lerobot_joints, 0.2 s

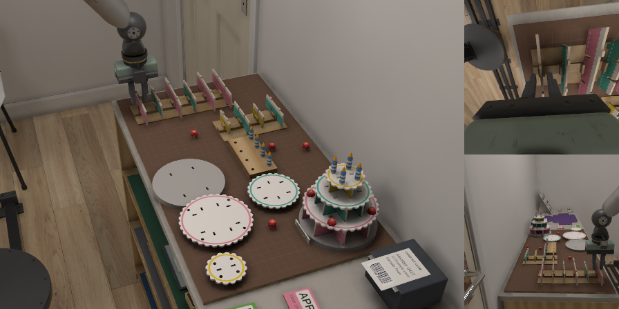R joints -4 40 -6 102 6 38 85, 564 -6 65, 0 0 -100, 100 0 0, 22. Torso joints 531. Base. Camera 274 -1447 1004, 29 73 -62, 93 -36 1
{"j1.pos": -3.7, "j2.pos": 39.9, "j3.pos": -5.7, "j4.pos": 102.4, "j5.pos": 5.9, "j6.pos": 37.9, "j7.pos": 84.8, "grip.pos": 20, "t1.pos": 530.9, "forward.pos": 0.0, "left.pos": 0.0, "turn_left.pos": 0.0}

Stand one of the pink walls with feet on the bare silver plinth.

{"j1.pos": -3.7, "j2.pos": 39.9, "j3.pos": -5.7, "j4.pos": 102.3, "j5.pos": 5.9, "j6.pos": 37.9, "j7.pos": 84.8, "grip.pos": 0, "t1.pos": 530.9, "forward.pos": 0.0, "left.pos": 0.0, "turn_left.pos": 0.0}
